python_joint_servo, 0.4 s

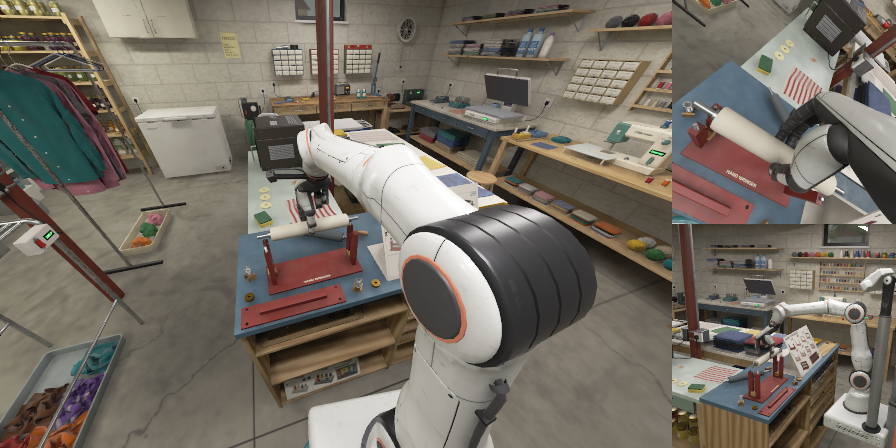R joints -12 3 96 -19 62 -12, 604 137 225, -17 -2 -99, 97 15 -17, 37, tips 21 36 176, 33 95 178, 8 95 178, -14 61 80, -31 59 72. Torso joints 457. Base. Camera 27 143 676, 77 -13 -62, -16 -99 0
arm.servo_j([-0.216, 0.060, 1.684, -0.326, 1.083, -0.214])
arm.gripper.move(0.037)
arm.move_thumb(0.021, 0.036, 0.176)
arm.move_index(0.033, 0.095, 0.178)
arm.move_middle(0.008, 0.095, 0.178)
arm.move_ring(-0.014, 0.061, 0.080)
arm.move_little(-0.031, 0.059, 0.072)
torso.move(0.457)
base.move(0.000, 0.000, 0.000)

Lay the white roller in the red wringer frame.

arm.servo_j([-0.216, 0.075, 1.771, -0.292, 0.960, -0.172])
arm.gripper.move(0.023)
arm.move_thumb(0.024, 0.076, 0.162)
arm.move_index(0.031, 0.075, 0.172)
arm.move_middle(0.008, 0.075, 0.170)
arm.move_ring(-0.014, 0.062, 0.079)
arm.move_little(-0.030, 0.058, 0.073)
